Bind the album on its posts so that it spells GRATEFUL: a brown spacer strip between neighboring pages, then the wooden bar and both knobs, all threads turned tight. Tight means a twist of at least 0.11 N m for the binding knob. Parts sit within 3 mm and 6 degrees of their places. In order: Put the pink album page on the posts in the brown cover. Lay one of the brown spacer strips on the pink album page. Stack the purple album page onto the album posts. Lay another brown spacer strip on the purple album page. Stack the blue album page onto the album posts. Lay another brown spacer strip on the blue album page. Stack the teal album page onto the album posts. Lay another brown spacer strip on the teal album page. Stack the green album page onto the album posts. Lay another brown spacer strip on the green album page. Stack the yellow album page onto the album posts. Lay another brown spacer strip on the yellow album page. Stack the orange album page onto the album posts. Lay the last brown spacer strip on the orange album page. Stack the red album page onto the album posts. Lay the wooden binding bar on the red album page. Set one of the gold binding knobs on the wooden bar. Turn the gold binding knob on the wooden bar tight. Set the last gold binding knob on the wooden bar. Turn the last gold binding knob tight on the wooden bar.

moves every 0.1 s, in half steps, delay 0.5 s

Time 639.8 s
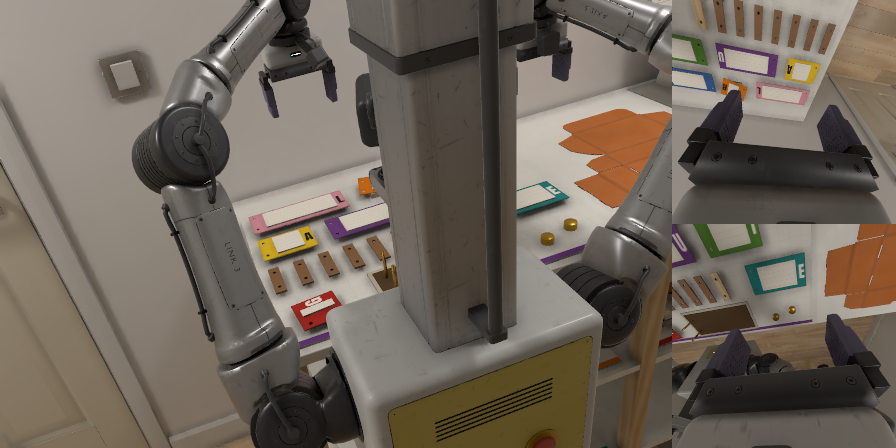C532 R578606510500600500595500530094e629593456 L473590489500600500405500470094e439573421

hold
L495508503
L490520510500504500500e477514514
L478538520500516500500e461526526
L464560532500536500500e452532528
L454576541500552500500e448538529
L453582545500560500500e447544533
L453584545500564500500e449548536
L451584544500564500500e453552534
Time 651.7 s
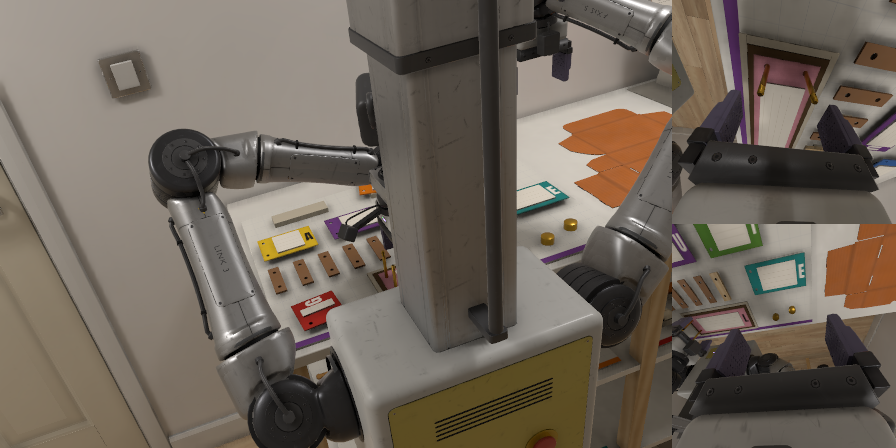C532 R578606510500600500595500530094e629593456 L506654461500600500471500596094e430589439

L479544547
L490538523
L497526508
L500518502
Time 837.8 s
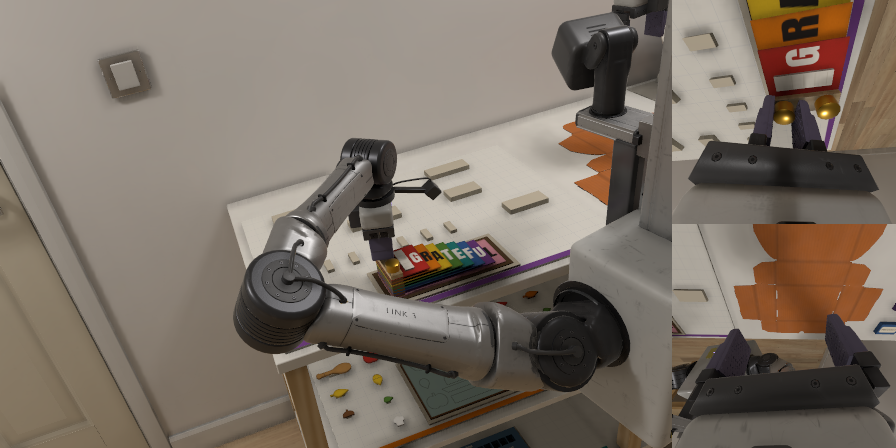C532 R638606547500600500588500548094e699593504 L498654462500600500495500400024e465614388

L500500498500610500500
L500500498500610500500
L500500500500610500500e495512505
L500500500500610500500
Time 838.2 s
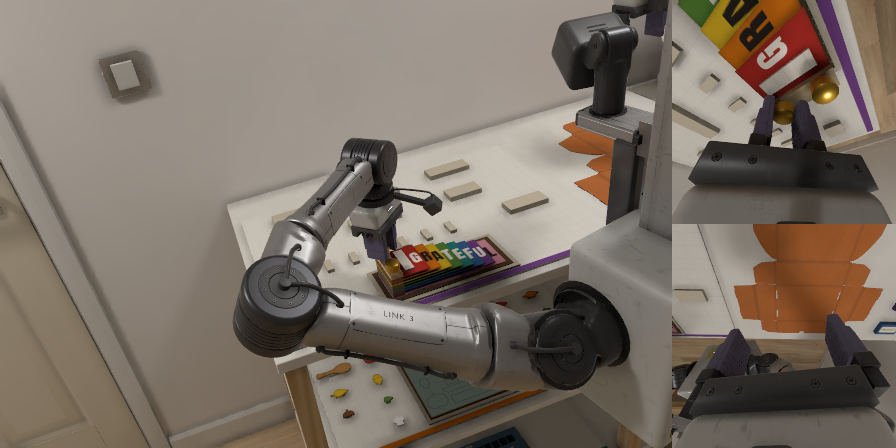C532 R638606547500600500588500548094e699593504 L498654463500600500433500426024e463618389

L500500500500610500500
L500500500498610500500e495510505
L500500500500610500500
L500500500500610500500
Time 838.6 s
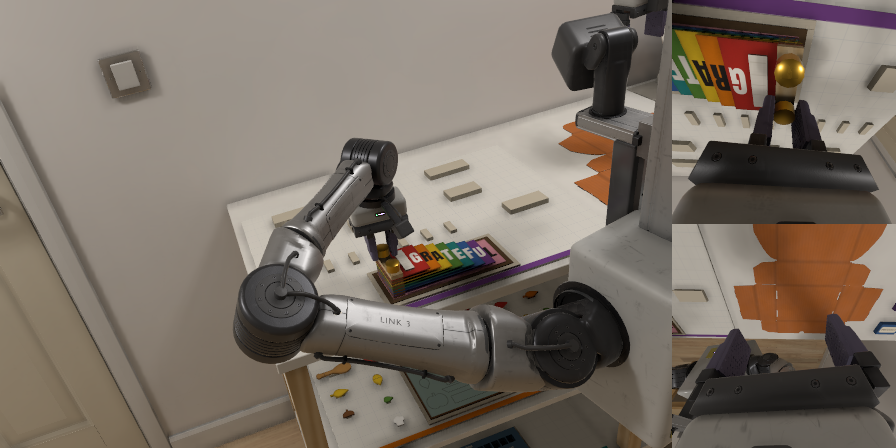C532 R638606547500600500588500548094e699593504 L498654462500600500400500500024e462621390

L500500500500610500500e497512506
L500500500500610500500
L500500500500610500500
L500500500500610500500e497510506
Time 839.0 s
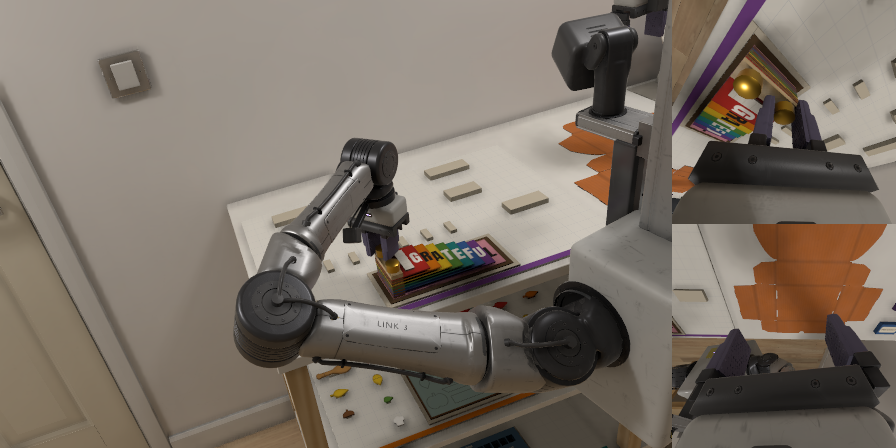C532 R638606547500600500587500548094e699593504 L498654462500600500433500574024e461624391

L500500500500610500500
L500500500500610500500
L500500500500610500500e497508504
L500500500500606500510
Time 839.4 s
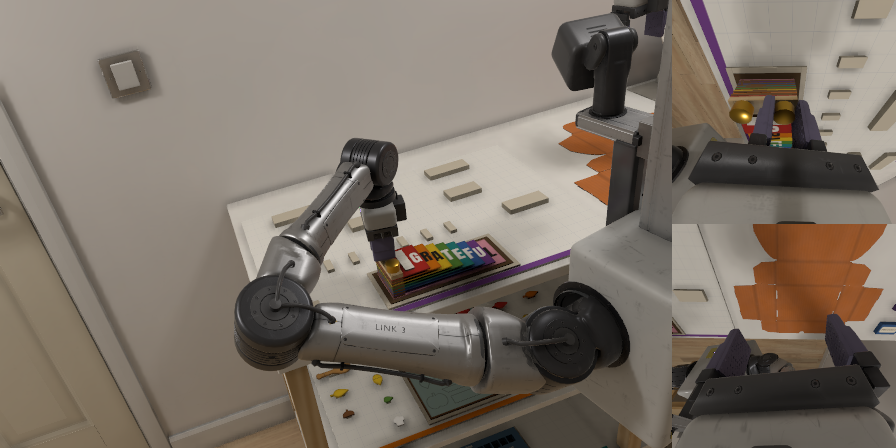C532 R638606547500600500588500548094e699593504 L498654462500600500521500598024e460627393

L500500500500592500507
L500500500500568500500
L500500500500512500500
L500500500500456500500e503490496
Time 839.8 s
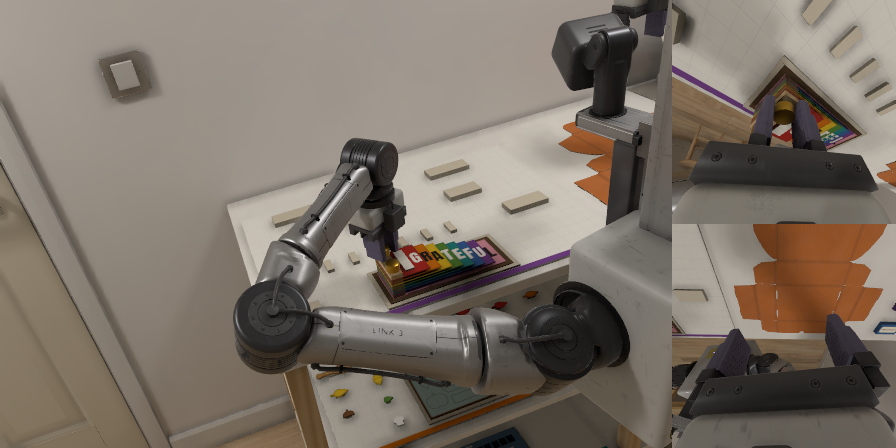C532 R638606547500600500588500548094e699593504 L498654462500600500581500559024e459629394

L500500500500418500500
L500500500500398500500
L500500500500392500500e505486495
L500500500500390500500
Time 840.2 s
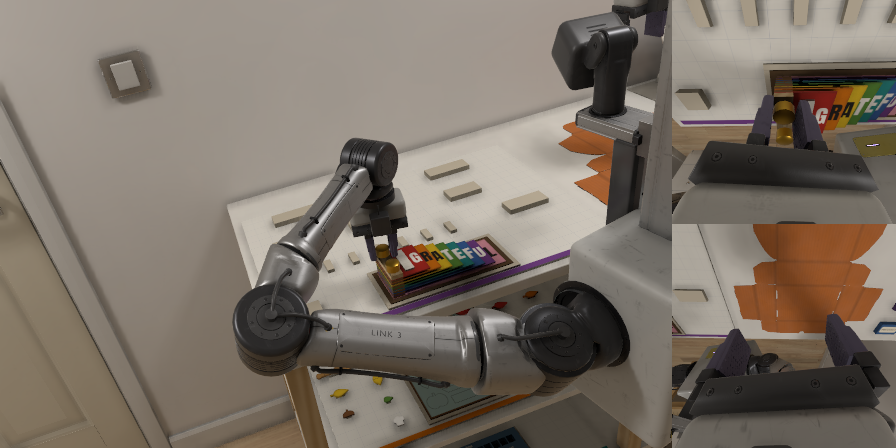C532 R638606547500600500588500548094e699593504 L498654462500600500600500508031e458631395

L500500500500390500500
L500500500500390500500e505486495
L500500500500390500500
L500500500500390500500
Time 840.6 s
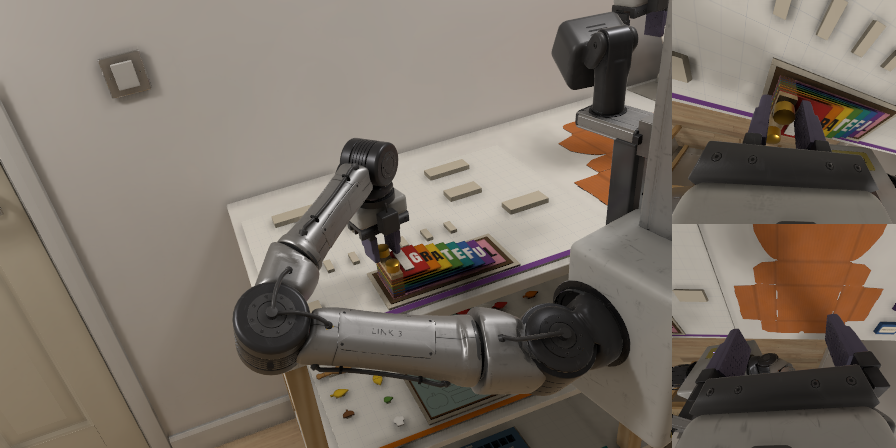C532 R638606547500600500588500548094e699593504 L498654462500600500577500563031e459629393

L500500500500390500500e505484495
L500500500500390500500
L500498500500390500500
L500500500500390500500e505486495
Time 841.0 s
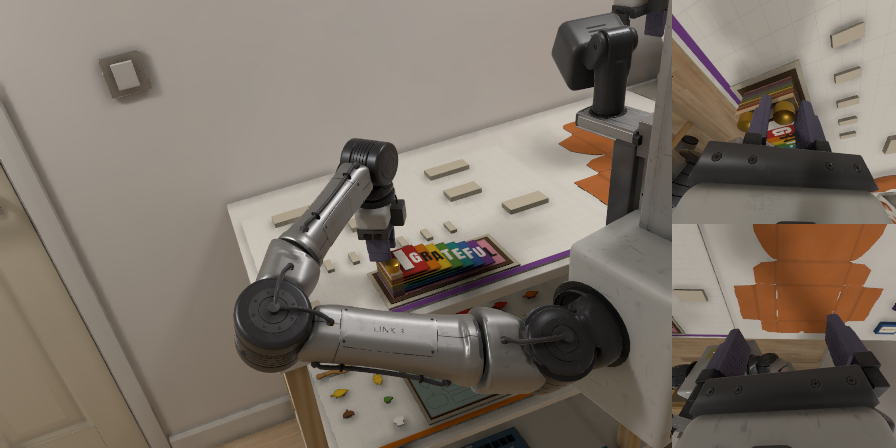C532 R638606547500600500588500548094e699593504 L498654462500600500505500600031e460626392

L500500500500390500500
L500500500500390500500
L500500500500390500500e507484493
L500500500500390500500
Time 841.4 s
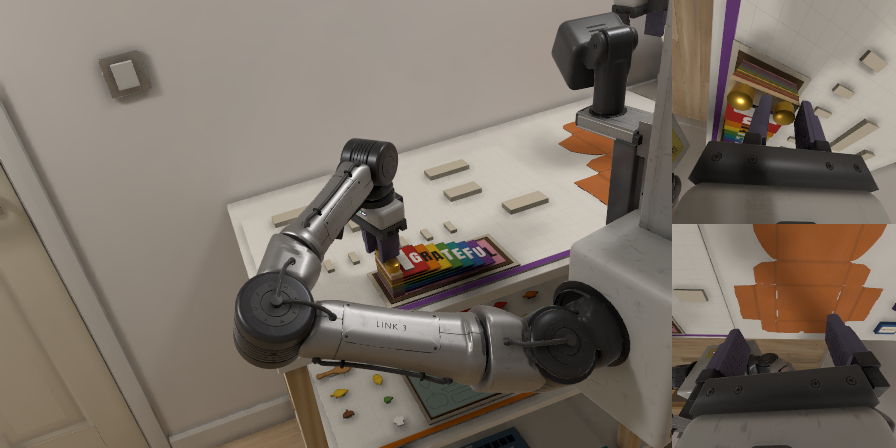C532 R638606547500600500588500548094e699593504 L498654462500600500429500570031e461623391

L500500500500390500500
L502500500500390500500e507482493
L500498500500390500500
L500498500500394500488
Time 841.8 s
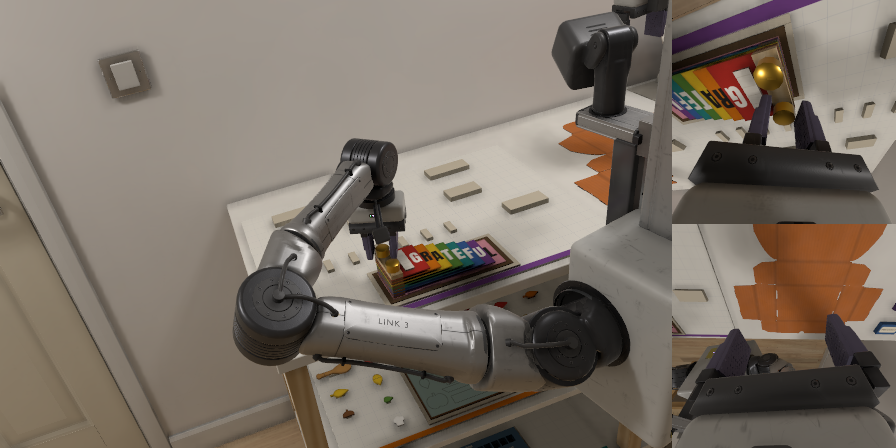C532 R638606547500600500588500548094e699593504 L498654462500600500401500484031e462620390

L500500500500408500500e507484495
L500500500500428500500
L500500500500458500500
hold
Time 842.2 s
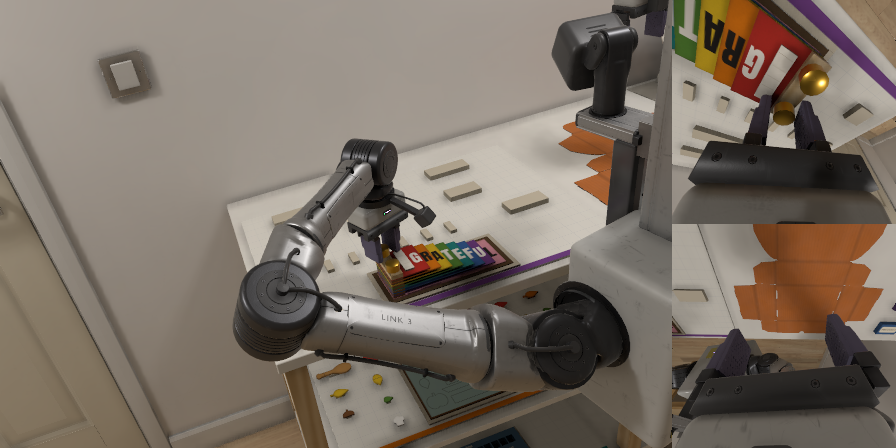C532 R638606547500600500588500548094e699593504 L498654462500600500438500422031e464617389

hold
L500500500500500500493
hold
hold
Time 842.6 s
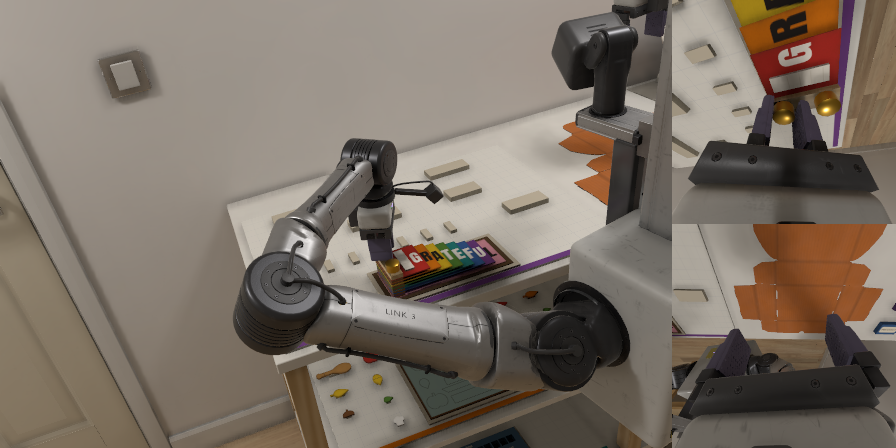C532 R638606547500600500588500548094e699593504 L498654462500600500495500400024e465614388

L500500500500530500500
L500500500500562500500
L500500500500586500500e495512503
L500500500500602500500
L500500500500608500500e493514505
L500500500500610500500
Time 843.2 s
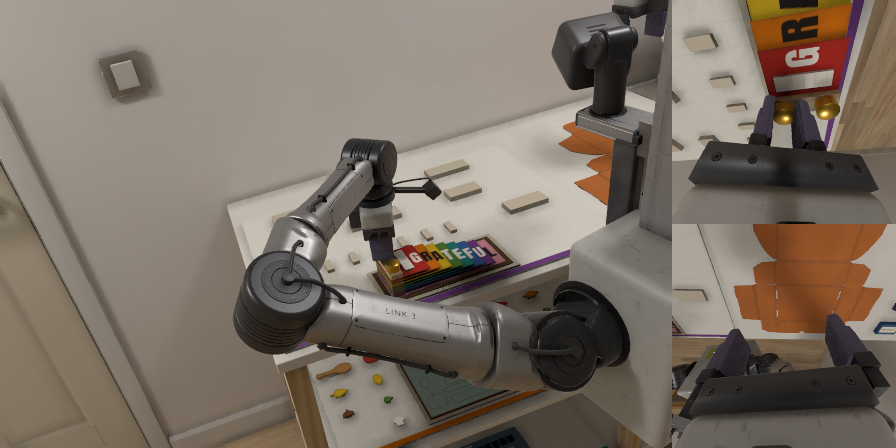C532 R638606547500600500588500548094e699593504 L498654462500600500495500400024e465615388

L500500500500610500500
L500502500500610498500e495514503
L500502500500610498500
L500500500500610500500
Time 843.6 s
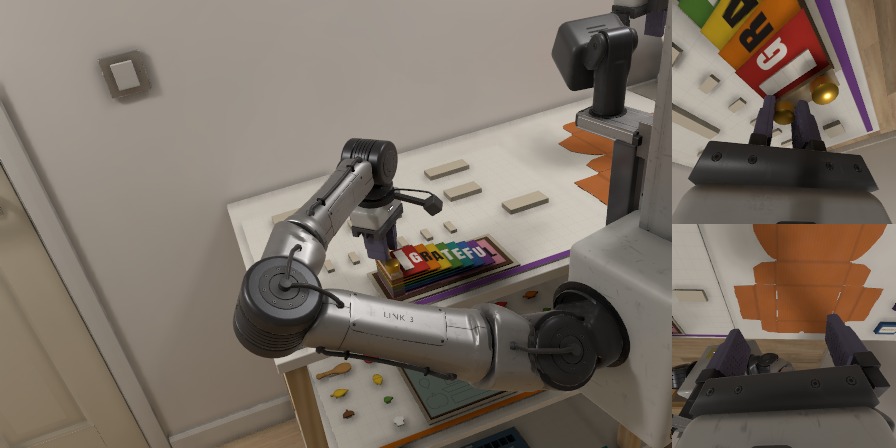C532 R638606547500600500588500548094e699593504 L498654462500600500433500426024e463618389

L500500500500610500500e495512505
L500502500500610500500
L500502500500610500500
L500502500500610500500e497510506
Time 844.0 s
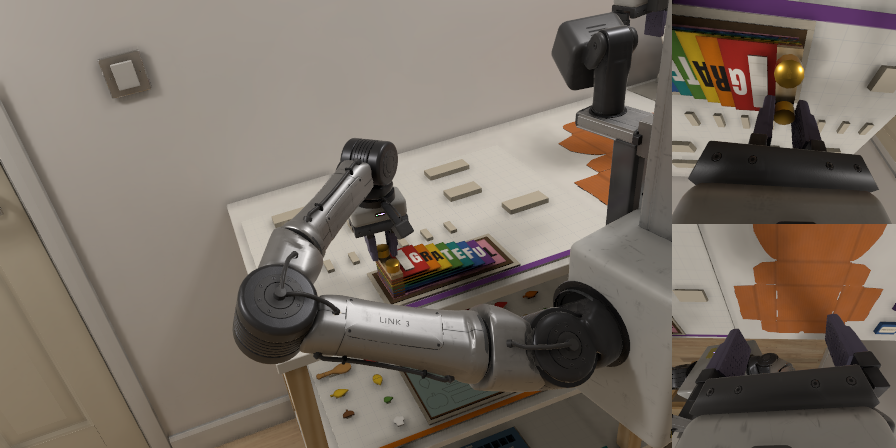C532 R638606547500600500588500548094e699593504 L498654462500600500400500500024e462621390

L502502500500610500500
L502502500500610500500
L500502500500610500500e497512506
L500502500500610500500
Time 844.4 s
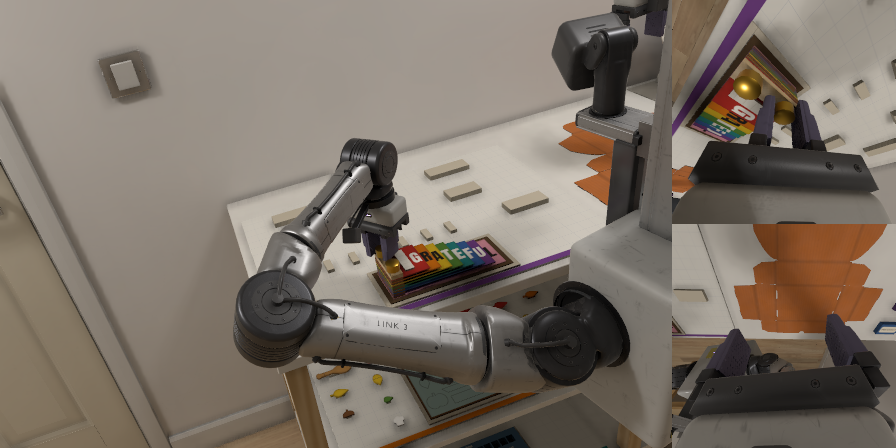C532 R638606547500600500588500548094e699593504 L498654462500600500433500575024e460625392

L500502500500610500500
L500502500500610500500e497510504
L502502500500610500500
L500502500500606500510
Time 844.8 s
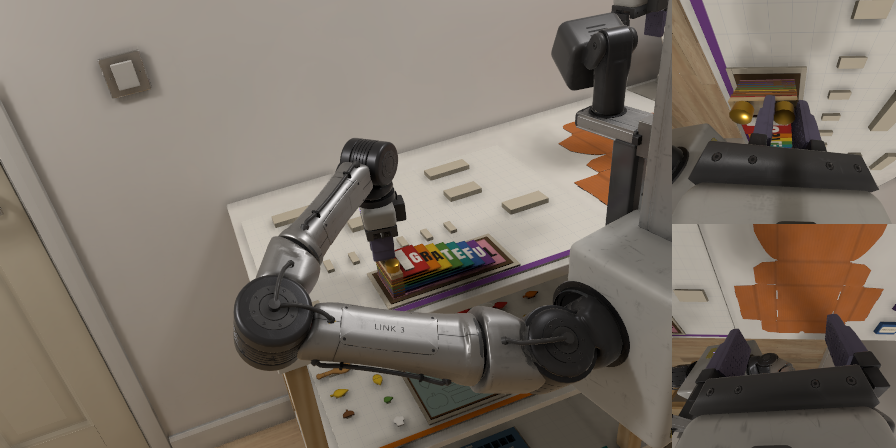C532 R638606547500600500588500548094e699593504 L498654462500600500511500599024e460627393

L500502500500592500507e497508504
L500502500500568500500
L500502500500512500500
L500502500500456500500
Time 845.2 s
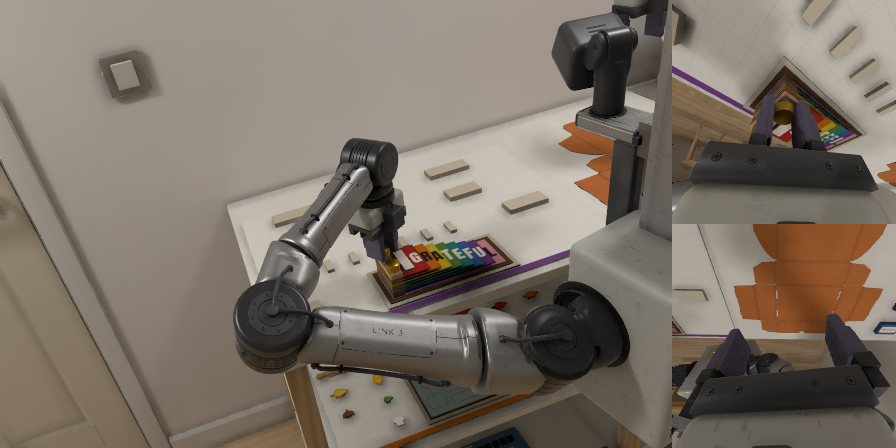C532 R638606547500600500588500548094e699593504 L498654462500600500581500559024e459629394

L500498500500418500500
L500498500500398500500e503486492
L500500500500390500500
L500500500500390500500
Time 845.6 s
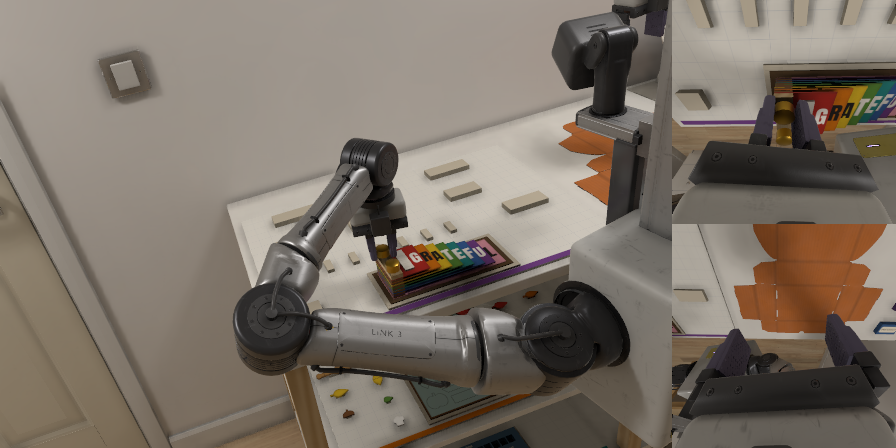C532 R638606547500600500588500548094e699593504 L498654462500600500600500504028e458631395

L502500500500390500500e503486492
L500500500500390500500
L500500500500390500500
L500500500500390500500e505486495
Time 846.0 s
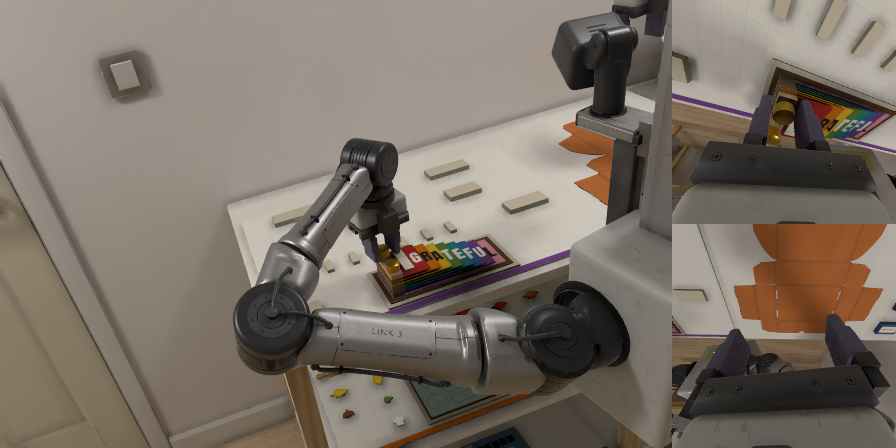C532 R638606547500600500588500548094e699593504 L498654462500600500577500563031e459629394

L500500500500390500500
L500500500500390500500
L500500500500390500500e505484493
L500500500500390500500
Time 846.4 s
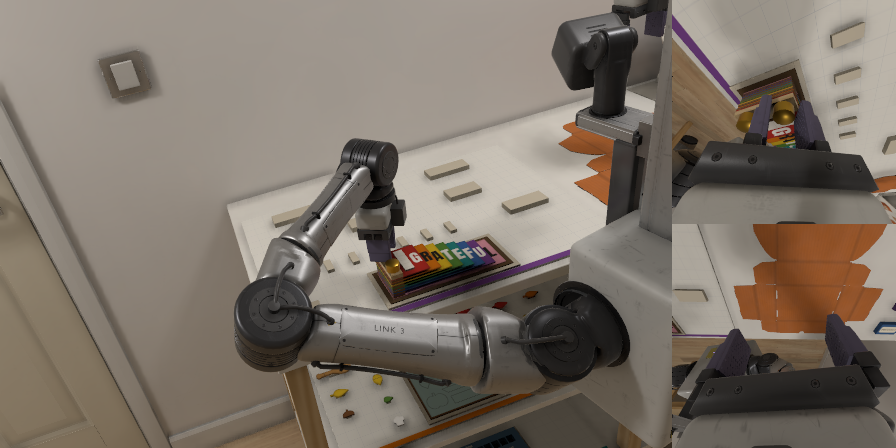C532 R638606547500600500588500548094e699593504 L498654462500600500494500600031e460627393

L500500500500392500500
L500500500500392500500e505486495
L500498500500390500500
L500498500500390500500e507482493
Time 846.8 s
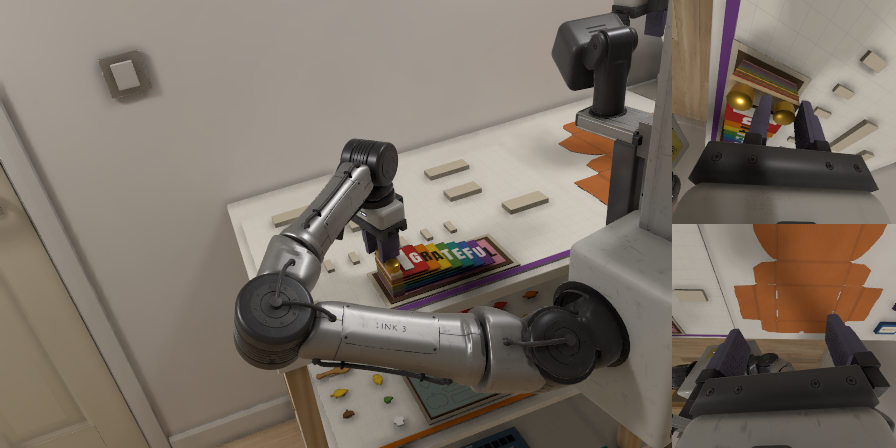C532 R638606547500600500588500548094e699593504 L498654462500600500429500570031e461623391

L500500500500390500500
L500500500500390500500
L500500500500390500500e507484493
L500500500500392500488
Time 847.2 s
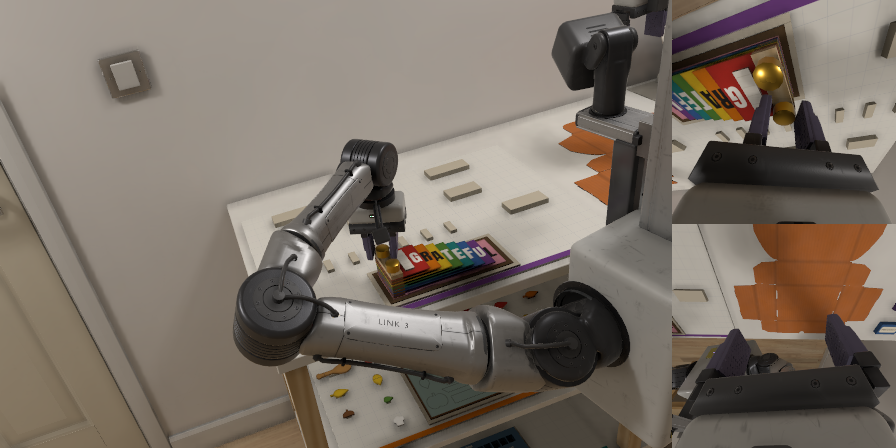C532 R638606547500600500588500548094e699593504 L498654462500600500400500494031e462620390

L500500500500408500500
L500500500500428500500e505486495
L500500500500460500500
L500500500500486500500
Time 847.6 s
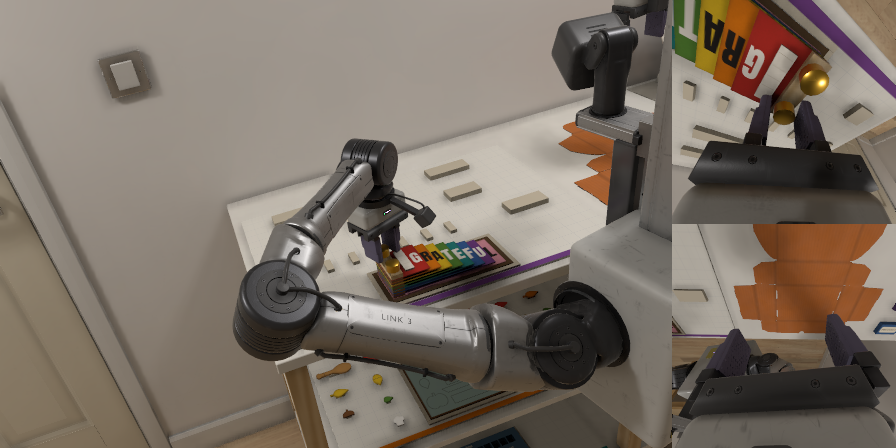C532 R638606547500600500588500548094e699593504 L498654462500600500438500422031e464617389

hold
L500500500500500500493
hold
hold
